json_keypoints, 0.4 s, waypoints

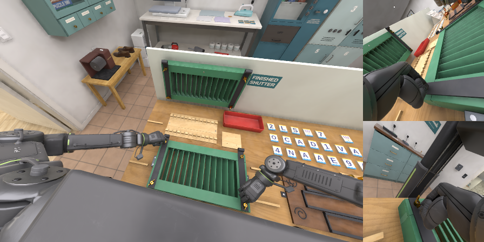R 206 -251 61, -28 8 -96, -70 66 26, 0, tips 18 37 68, 14 40 104, 5 36 62, -8 34 56, -19 32 50. L 379 179 63, 17 -20 -96, -59 76 -26, 0, tips 18 -37 68, 14 -43 105, 5 -37 62, -9 -34 56, -19 -32 50. Base. Camera 123 16 689, 56 13 -82, 22 -98 0
{"right": {"points": [239.1, -260.4, 176.2, 212.6, -257.8, 58.8, 198.5, -244.5, 64.0], "thumb": [18.0, 37.1, 67.7], "index": [14.4, 40.1, 104.4], "middle": [5.1, 36.4, 62.2], "ring": [-8.3, 34.0, 55.8], "little": [-18.7, 32.3, 50.2]}, "left": {"points": [358.8, 202.8, 178.4, 373.6, 186.5, 60.0, 385.4, 171.2, 65.2], "thumb": [18.0, -37.3, 67.6], "index": [14.0, -43.0, 105.4], "middle": [5.0, -36.6, 62.5], "ring": [-8.5, -33.5, 55.7], "little": [-18.9, -32.5, 50.5]}, "base": [0.0, 0.0, 0.000]}

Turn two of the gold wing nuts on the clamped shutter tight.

{"right": {"points": [235.3, -267.4, 174.5, 208.8, -264.5, 57.1, 194.8, -251.1, 62.3], "thumb": [18.8, 37.3, 67.8], "index": [17.0, 28.9, 99.9], "middle": [5.1, 36.4, 62.1], "ring": [-8.5, 33.3, 55.7], "little": [-19.1, 32.4, 50.5]}, "left": {"points": [360.4, 205.2, 177.3, 375.2, 189.4, 58.8, 387.0, 174.2, 64.0], "thumb": [17.9, -37.4, 67.7], "index": [16.8, -27.6, 98.7], "middle": [5.0, -37.0, 63.0], "ring": [-8.6, -33.5, 55.6], "little": [-18.8, -32.1, 51.2]}}
